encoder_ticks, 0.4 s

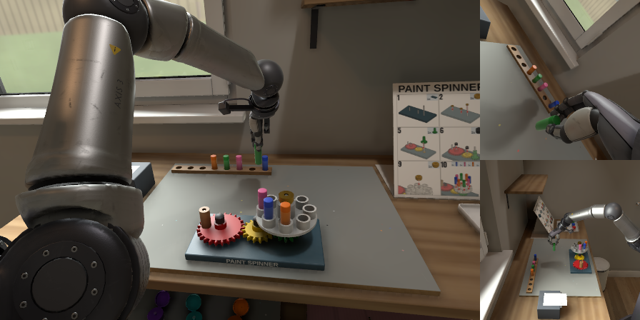R joints 140 5 -56 92 -105 45 104, 478 -471 161, 0 0 -100, 96 -29 1, 11, tips 13 27 105, 21 50 106, 5 51 105, -8 35 49. Torso joints 694. Base. Camera -146 -245 435, 87 -25 -43, -30 -95 -6
3639,2109,1406,3100,853,2564,3235,11,13,27,105,21,50,106,5,51,105,-8,35,49,694,0,0,2048

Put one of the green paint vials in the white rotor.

3817,2078,1322,3337,813,2620,3003,0,14,34,103,20,46,105,5,48,104,-8,35,49,695,0,0,2048
